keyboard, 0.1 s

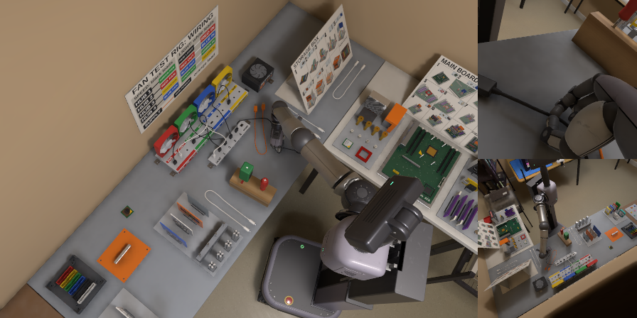R 268 1638 692, 29 95 -12, -36 -1 -93, 0, tips 15 32 90, 16 43 92, 5 38 53, -9 36 47. Base. Camera 2443, 4 93 36, 100 -5 0

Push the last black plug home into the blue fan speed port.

> a2 f1
